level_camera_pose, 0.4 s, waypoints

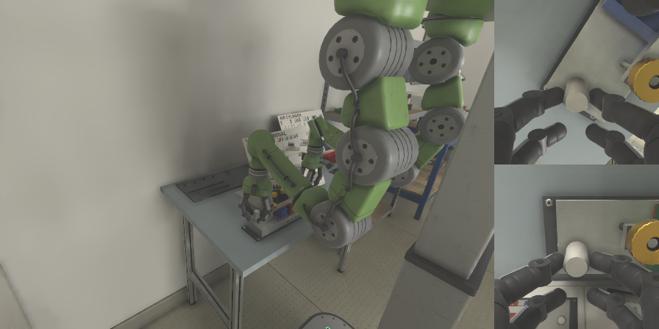R 282 481 907, 0 100 1, -76 0 -65, 20, tips 18 -17 147, 18 18 147, -18 17 147, -18 -18 146. L 48 481 680, 0 100 0, 95 0 -31, 19, tips 18 17 147, 18 -18 147, -18 -17 147, -18 17 147. Base. Camera 551, 2 40 92, 100 -4 0
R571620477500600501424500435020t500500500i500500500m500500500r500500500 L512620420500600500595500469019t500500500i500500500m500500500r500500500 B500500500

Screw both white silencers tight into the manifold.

R570620477500600501424500435020i500501500m500492500r500506500 L512620420500600500595500469018t500499500i500501500m500509500r500492500
